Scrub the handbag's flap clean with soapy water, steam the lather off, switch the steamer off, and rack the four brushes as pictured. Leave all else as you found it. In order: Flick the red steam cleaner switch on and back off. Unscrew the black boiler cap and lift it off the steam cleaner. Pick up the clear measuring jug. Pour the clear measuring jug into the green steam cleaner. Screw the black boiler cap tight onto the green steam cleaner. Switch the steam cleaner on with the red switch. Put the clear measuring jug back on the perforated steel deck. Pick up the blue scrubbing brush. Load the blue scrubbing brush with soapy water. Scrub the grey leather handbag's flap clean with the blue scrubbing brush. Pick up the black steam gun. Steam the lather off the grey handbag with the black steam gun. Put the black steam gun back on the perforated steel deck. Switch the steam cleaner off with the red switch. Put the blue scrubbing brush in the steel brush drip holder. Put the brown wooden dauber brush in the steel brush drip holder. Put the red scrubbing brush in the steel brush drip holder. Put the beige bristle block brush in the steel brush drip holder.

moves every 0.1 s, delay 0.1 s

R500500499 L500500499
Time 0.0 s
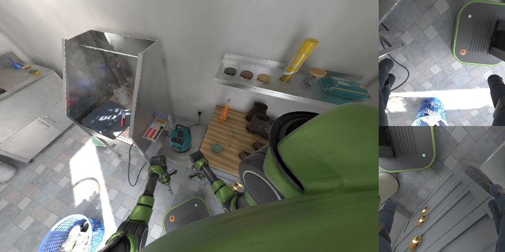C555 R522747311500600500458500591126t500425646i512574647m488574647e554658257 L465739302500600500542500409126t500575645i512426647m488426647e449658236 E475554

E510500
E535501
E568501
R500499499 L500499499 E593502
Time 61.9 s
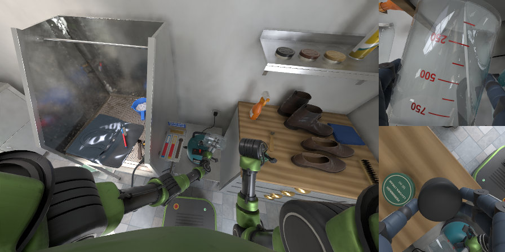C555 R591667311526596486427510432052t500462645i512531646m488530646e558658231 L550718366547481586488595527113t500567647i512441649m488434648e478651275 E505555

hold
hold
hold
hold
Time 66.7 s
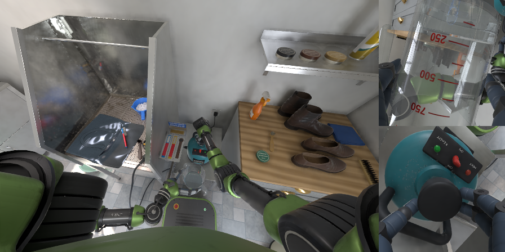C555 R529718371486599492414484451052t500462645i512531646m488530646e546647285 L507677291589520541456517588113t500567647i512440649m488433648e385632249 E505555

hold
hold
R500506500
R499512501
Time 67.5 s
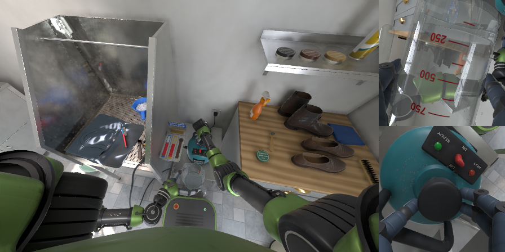C555 R528724372486599492414484451052t500462645i512531646m488530646e545645288 L507677291589520541456517588113t500567647i512440649m488433648e384632249 E505555

R501508499
R501506499501502500500
R501504499500509500500
R501502499500519500500
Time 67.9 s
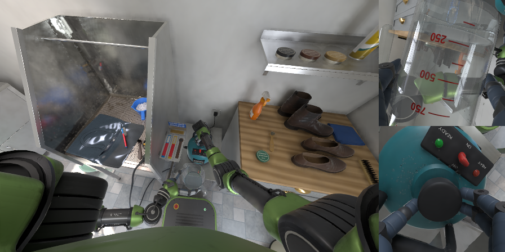C555 R528727372486599493414484452052t500462645i512531646m488530646e545645289 L507677291589520541456517588113t500567647i512440649m488433648e384632249 E505555

R501500499500533500500
R502499499500544500500
R502499499500551501500
R503500498500553501500
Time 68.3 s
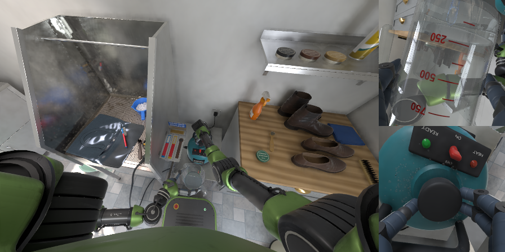C555 R528728372485599498402485487052t500462645i512531646m488530646e543641294 L507677291589520541456517588113t500567647i512440649m488433648e384632249 E505555

R503499498499554501500
R502499498499554501500
R502499498499555501500
R502499497500555501500
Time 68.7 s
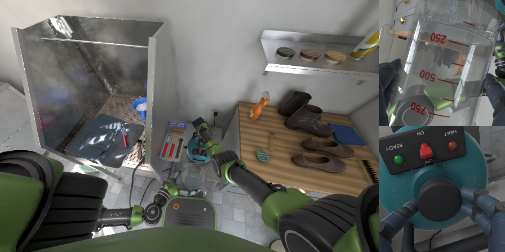C555 R528728372487599508417485553052t500462645i512531646m488530646e543636300 L507677291589520541456517588113t500567647i512440649m488433648e384632249 E505555

R502499497500555501500
R502499497500554501500
R501499497500554501500
R501499497500554501500
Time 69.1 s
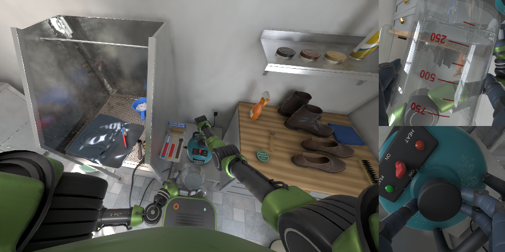C555 R529728372495599514464485592052t500462645i512532646m488530646e544633304 L507677291589520541456517588113t500567647i512440649m488433648e384632249 E505555

R501499496500555501500
R501499496500555501500
R500499496501555500500
R500499497501554500500
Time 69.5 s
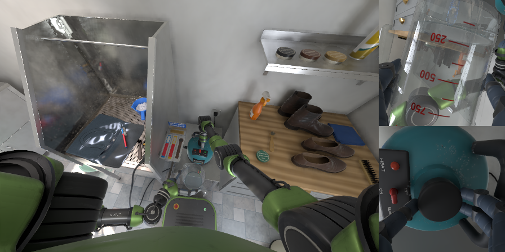C555 R529728371503599515518485597052t500462645i512532646m488530646e547635302 L507677291589520541456517588113t500567647i512440649m488433648e384632249 E505555

R499499497501555500500
R499499497501555501500
R499499497501555501500
R499499497501555500500
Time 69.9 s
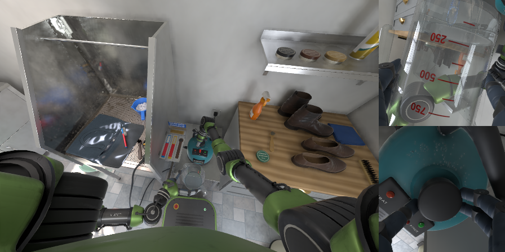C555 R529728371511599510571485568052t500462645i512532646m488530646e550640297 L507677291589520541456517588113t500567647i512440649m488433648e384632249 E505555

R499499498500554500500
R498499498500555500500
R498499498501555500500
R498499498501555499500
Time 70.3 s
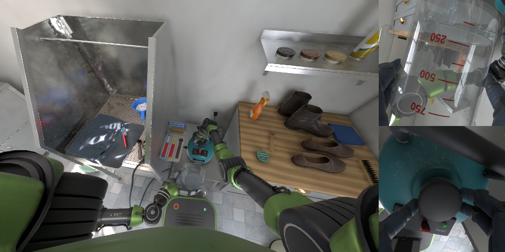C555 R528728371515599499599485506052t500462645i512532646m488530646e551644290 L507677291589520541456517588113t500567647i512440649m488433648e384632249 E505555

R498499499501555499500
R499499499501555499500
R499499499501555499500
R499499500501553499500
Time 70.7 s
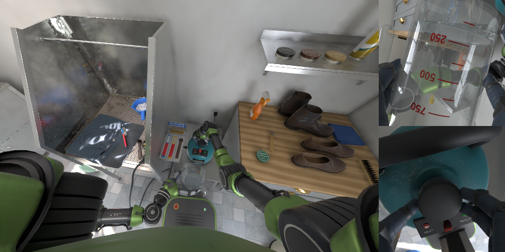C555 R528728371512599490583484446051t500462645i512531646m488530646e551648284 L507677291589520541456517588113t500567647i512440649m488433648e384632249 E505555

R499499500501545499500
R499499500501536499500
R499499500501522499500
hold
